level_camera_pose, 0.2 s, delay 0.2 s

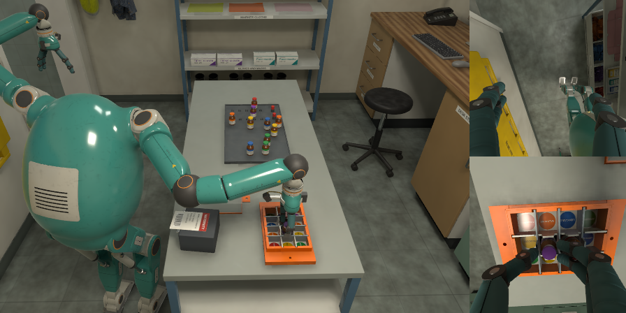R 165 853 771, 0 100 2, -2 -2 100, 27, tips 0 -23 145, 12 22 146, -12 22 147. L -782 646 1489, 0 100 0, 97 0 -24, 126, tips 0 75 145, 12 -74 147, -12 -74 147. Base. Camera 1772, 0 61 80, 100 0 0
R541713443500600502498498600027t500500500i500500500m500500500 L304661622500600500597500476126t500500500i500500500m500500500 B500500500

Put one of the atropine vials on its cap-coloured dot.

R541710443500600502498498600028t500501500
